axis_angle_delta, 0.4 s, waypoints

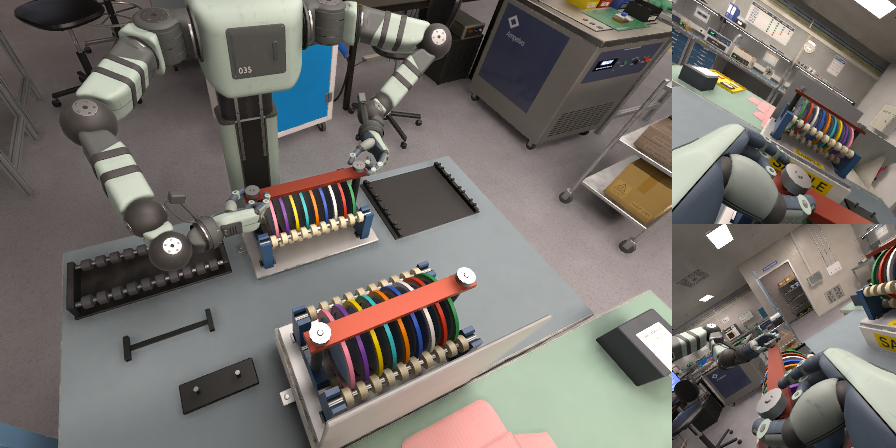R 485 -123 182, -84 53 -13, 53 84 0, 25, tips 13 13 104, 13 65 105, 5 37 62, -8 34 55. L 481 134 181, 46 -88 -13, -89 -46 1, 25, tips 13 -13 104, 13 -65 105, 6 -36 62, -8 -33 56. Base. Camera 1009 -220 734, -55 32 -77, 41 91 9

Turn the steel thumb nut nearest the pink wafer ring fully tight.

right position: -0.2 -0.1 0.0; rotation: -0.88 -0.48 -0.01 0.7; gripper: 1.9; thumb: 0.0 0.5 0.0; index: 0.0 -0.5 0.0; middle: -0.1 0.0 0.0; ring: 0.0 0.0 0.0
left position: 0.0 -0.1 0.0; gripper: 1.9; thumb: 0.0 -0.5 0.0; index: 0.0 0.4 0.0; middle: 0.0 0.0 0.0; ring: 0.0 0.0 0.0
base: 0.0 0.0 0.0
